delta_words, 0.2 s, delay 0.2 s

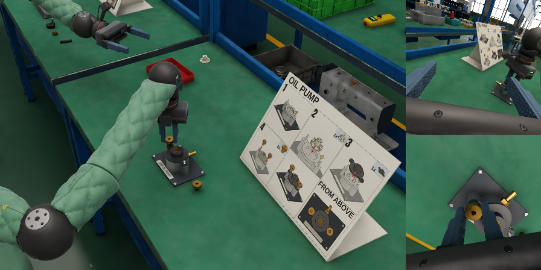R -109 890 1081, 0 100 0, 99 0 -10, 25. L -226 737 1382, 87 7 -48, -48 -5 -88, 110. Camera 966, -1 63 78, 100 1 0

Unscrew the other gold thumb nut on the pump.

R up 1 near 1 ccw 52 close 25 L right 0 tipaway 0
